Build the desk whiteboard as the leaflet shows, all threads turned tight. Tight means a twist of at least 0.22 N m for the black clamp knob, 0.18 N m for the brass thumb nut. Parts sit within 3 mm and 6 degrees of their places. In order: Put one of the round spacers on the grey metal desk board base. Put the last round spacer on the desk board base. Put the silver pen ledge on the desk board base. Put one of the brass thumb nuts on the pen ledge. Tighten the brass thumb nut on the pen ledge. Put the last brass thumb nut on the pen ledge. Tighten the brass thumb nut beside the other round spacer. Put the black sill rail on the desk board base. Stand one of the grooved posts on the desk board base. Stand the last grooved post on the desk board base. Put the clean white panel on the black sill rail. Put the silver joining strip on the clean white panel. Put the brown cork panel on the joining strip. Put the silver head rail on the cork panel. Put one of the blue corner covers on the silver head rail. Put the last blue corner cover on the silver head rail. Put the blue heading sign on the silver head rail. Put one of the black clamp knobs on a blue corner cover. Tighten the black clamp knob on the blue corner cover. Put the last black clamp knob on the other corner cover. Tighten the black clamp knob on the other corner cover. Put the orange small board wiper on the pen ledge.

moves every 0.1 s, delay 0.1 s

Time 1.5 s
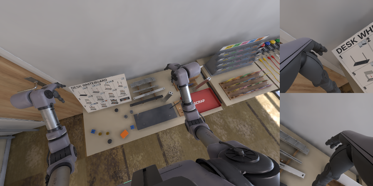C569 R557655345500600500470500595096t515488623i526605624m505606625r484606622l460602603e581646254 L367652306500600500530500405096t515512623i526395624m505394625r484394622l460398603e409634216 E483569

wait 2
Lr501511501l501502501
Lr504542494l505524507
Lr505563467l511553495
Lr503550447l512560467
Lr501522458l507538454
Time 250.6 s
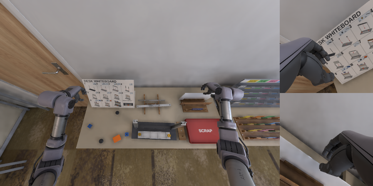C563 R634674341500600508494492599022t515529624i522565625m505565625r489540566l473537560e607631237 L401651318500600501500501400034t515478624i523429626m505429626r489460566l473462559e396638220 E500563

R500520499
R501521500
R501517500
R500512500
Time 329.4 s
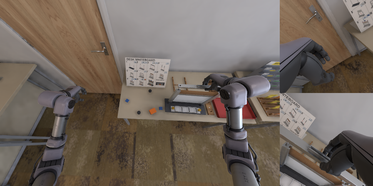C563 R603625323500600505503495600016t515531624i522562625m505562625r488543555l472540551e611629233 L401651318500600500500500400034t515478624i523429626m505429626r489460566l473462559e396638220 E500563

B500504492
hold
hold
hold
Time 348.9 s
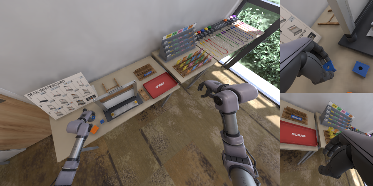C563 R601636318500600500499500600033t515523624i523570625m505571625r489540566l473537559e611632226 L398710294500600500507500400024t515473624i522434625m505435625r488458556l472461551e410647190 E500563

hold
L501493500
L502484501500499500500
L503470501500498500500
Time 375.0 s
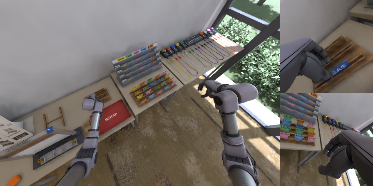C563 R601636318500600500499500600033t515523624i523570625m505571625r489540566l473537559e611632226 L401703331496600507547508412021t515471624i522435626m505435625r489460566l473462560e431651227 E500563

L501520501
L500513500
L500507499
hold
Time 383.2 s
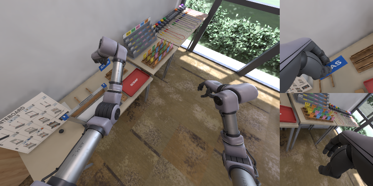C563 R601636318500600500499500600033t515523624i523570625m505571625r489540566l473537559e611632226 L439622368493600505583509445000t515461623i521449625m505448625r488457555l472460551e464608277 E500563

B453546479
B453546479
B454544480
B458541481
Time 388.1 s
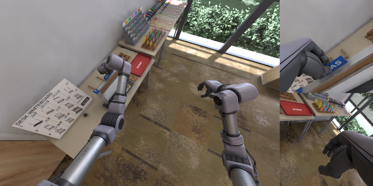C563 R601636318500600500499500600033t515523624i523570625m505571625r489540566l473537559e611632226 L441640361491599506586511451000t515461624i521449625m505448625r488457555l472460551e467621268 E500563

hold
Lt502487495i499509496m500504498
Lt500499500i500501500m500501500
Lt500501500i500499500m500499500
hold
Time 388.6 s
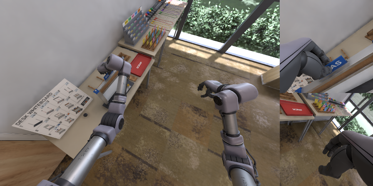C563 R601636318500600500499500600033t515523624i523570625m505571625r489540566l473537559e611632226 L441640361491599506586511451000t515462624i521448625m505448625r488457555l472460551e467621268 E500563

L500501500t500500499i500499499m500499499
Lm500499500
Lt500504500i501495500m500494500r500500501
Lt500507500i501491500m500492500r500502505l500501504
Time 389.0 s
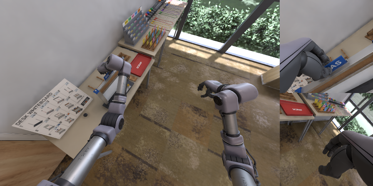C563 R601636318500600500499500600033t515523624i523570625m505571625r489540566l473537559e611632226 L441640361491599506586511451002t515463624i521446625m505446625r488457555l472460551e467621268 E500563

Lt500506501i501493500r500501505
Lt500502500r500501505l500501504
L500495500r500501506l500501504
L500487500t500498500l500501504
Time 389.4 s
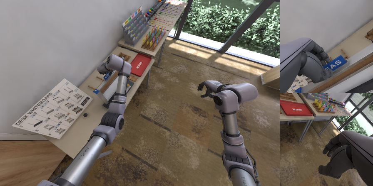C563 R601636318500600500499500600033t515523624i523570625m505571625r489540566l473537559e611632226 L441640361491599506586511451016t515469624i522439625m505439625r488459561l473461555e467621268 E500563

L500478500t500503500i500495500m500496500l500501503
L500471500t500507500i501492500m500492500l500501502
L500471500t500511500i501490500m500489500r500500501
L500477500t500512500i501489500m500489500
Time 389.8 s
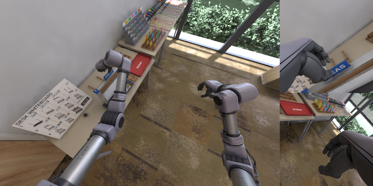C563 R601636318500600500499500600033t515523624i523570625m505571625r489540566l473537559e611632226 L441631361491599507586511451022t515471624i522434625m505435625r489460565l473462559e468618270 E500563

L496483498t500511500i501490500m500490500
L490487495500502500500
L479494490500505500500
L467507484499508500500
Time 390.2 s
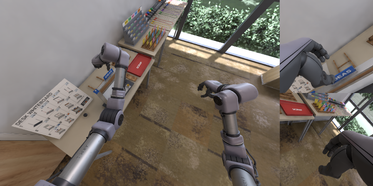C563 R601636318500600500499500600033t515523624i523570625m505571625r489540566l473537559e611632226 L439623360491599507586511450047t515484624i523422625m505422625r489460566l473462559e467615272 E500563

L460516479498509500500
L457519478499510499500
L456522477499511499500
L457525477499511500500
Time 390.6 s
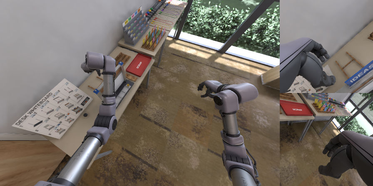C563 R601636318500600500499500600033t515523624i523570625m505571625r489540566l473537559e611632226 L423628352493600507578510439050t515486624i523421625m505421625r489460566l473462559e455627266 E500563

L460529477499512500500
L464534477499512499500
L470539478498512499500
L476543479498512499500
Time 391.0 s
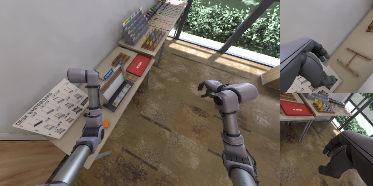C563 R601636318500600500499500600033t515523624i523570625m505571625r489540566l473537559e611632226 L405641341495600506566508425050t515486624i523421625m505421625r489460566l473462559e437639253 E500563

L482547480499512499500
L487549482499512500500
L491549484499511500500
L492550484499511499500
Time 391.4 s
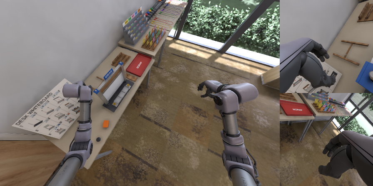C563 R601636318500600500499500600033t515523624i523570625m505571625r489540566l473537559e611632226 L397661333496600504551506414050t515486624i523421625m505421625r489460566l473462559e423646236 E500563

L493542486500509499500
L495529490500506500500
L498516495500504500500
hold
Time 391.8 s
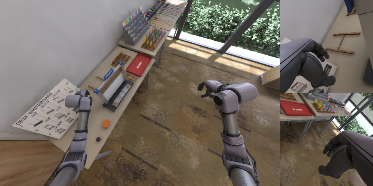C563 R601636318500600500499500600033t515523624i523570625m505571625r489540566l473537559e611632226 L394680327497600504538504408050t515486624i523421625m505421625r489460566l473462559e417648223 E500563

hold
L500500500
hold
L500500500 B497497501
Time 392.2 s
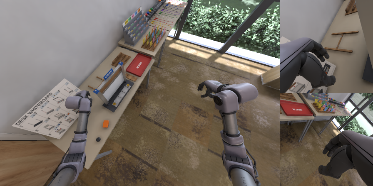C563 R601636318500600500499500600033t515523624i523570625m505571625r489540566l473537559e611632226 L394681326498600504537504407050t515486624i523421625m505421625r489460566l473462559e417648223 E500563

B490491503
B484486504
B485487504
hold
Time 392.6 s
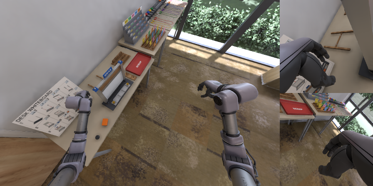C563 R601636318500600500499500600033t515523624i523570625m505571625r489540566l473537559e610632227 L394681326498600504537504407050t515486624i523421625m505421625r489460566l473462559e416648224 E500563

hold
hold
hold
hold
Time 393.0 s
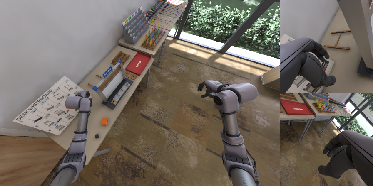C563 R601636318500600500499500600033t515523624i523570625m505571625r489540566l473537559e611632226 L394681326498600504537504407050t515486624i523421625m505421625r489460566l473462559e417648223 E500563

hold
hold
hold
L496505496500502500500
